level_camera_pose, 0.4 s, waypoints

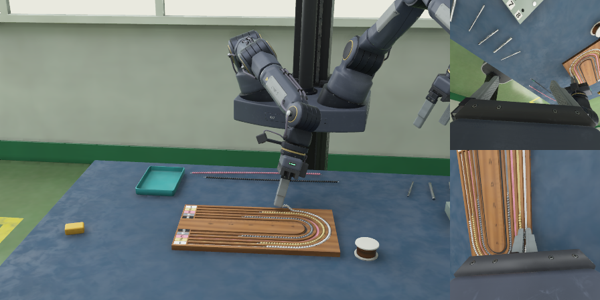R 133 639 1237, -27 92 -27, 3 29 96, 4. L 523 449 1306, -33 93 17, -77 -16 -61, 110. Camera 1494, 0 37 93, 100 1 0
R533660559473592473503529596004 L631612577467593517423484439110

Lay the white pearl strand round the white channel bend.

R529660560472593477510527596000
